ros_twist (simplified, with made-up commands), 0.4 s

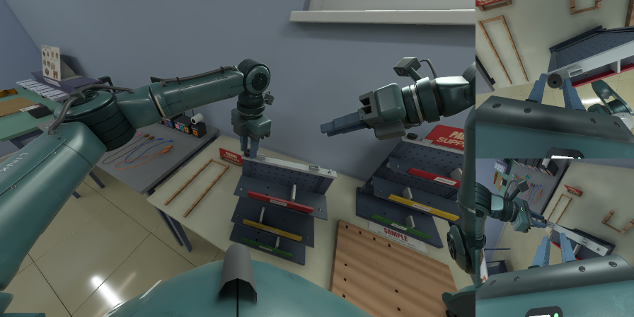R 426 -209 449, 46 61 -64, 35 -79 -50, 20. L 492 -33 333, 1 0 -100, -80 -59 -1, 33. Base. Head 0 42. Camera 113 0 642, 74 0 -67, 0 -100 0

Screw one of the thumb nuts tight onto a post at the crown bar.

right_twist: {linear: {x: 0.000, y: 0.000, z: 0.000}, angular: {x: 0.00, y: 0.00, z: 0.00}}
right_gripper: {position: 0.020}
left_twist: {linear: {x: 0.001, y: -0.001, z: 0.000}, angular: {x: -0.03, y: 0.02, z: 2.16}}
left_gripper: {position: 0.033}
cmd_vel: {linear: {x: 0.000, y: 0.000}, angular: {z: 0.000}}
head: {pan: 0.00, tilt: 0.00}
